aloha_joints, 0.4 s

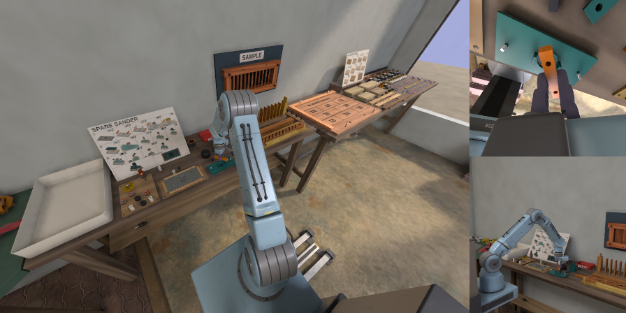R joints 17 44 5 96 -17 46 -60, 594 -129 57, 1 0 -100, 62 -78 0, 12. Torso joints 528. Base. Camera 10 141 688, 61 -38 -70, -53 -85 0
[0.298, 0.770, 0.089, 1.674, -0.304, 0.807, -1.046, 0.17, 0.528, 0.000, 0.000, 0.000]

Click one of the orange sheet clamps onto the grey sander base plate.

[0.046, 0.761, -0.025, 1.692, -0.175, 0.799, -0.563, 0.00, 0.528, 0.000, 0.000, 0.000]
